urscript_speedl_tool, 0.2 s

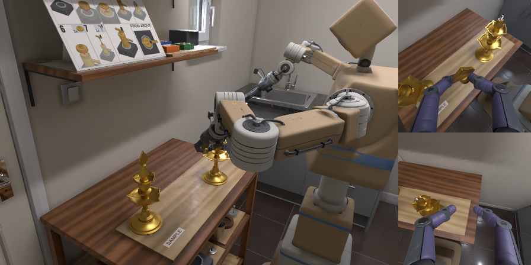R 243 372 1282, -66 71 25, 35 0 94, 33, tips 0 -25 146, 0 24 146. L 45 457 890, -19 77 61, 95 0 30, 11, tips 0 13 144, 0 -14 145. Base. Camera 1550, 2 40 92, 100 -4 0

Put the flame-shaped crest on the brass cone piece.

speedl(in_tool([0.002, -0.008, 0.000, 0.00, 0.00, 0.00]), a=5) # right
rq_move(189) # right
set_thumb([0.000, 0.000, 0.000]) # right
set_index([0.000, 0.000, 0.000]) # right
speedl(in_tool([-0.005, -0.005, -0.002, 0.00, 0.00, 0.00]), a=5) # left
rq_move(254) # left
set_thumb([0.000, 0.000, 0.000]) # left
set_index([0.000, 0.000, 0.000]) # left
set_base([0.000, -0.011, -0.05])
